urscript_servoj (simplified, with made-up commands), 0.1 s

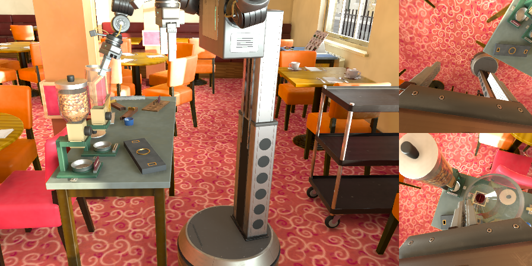R joints 105 3 -111 94 -62 -12 -16, 592 10 369, 43 14 -89, 30 -96 -1, 5. L joints -16 132 12 114 -65 33 132, 406 490 516, 0 0 -100, 0 -100 0, 110. Torso joints 912. Base. Camera 584 1456 668, -25 -89 -37, -96 27 1
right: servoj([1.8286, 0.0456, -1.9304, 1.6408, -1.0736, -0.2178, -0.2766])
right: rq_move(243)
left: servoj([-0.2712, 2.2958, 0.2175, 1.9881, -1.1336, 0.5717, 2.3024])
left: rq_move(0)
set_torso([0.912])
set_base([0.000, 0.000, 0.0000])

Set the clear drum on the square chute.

right: servoj([1.8249, 0.0400, -1.9339, 1.6415, -1.0777, -0.2261, -0.2694])
right: rq_move(255)
left: servoj([-0.2681, 2.2932, 0.2150, 1.9891, -1.1346, 0.5708, 2.3004])
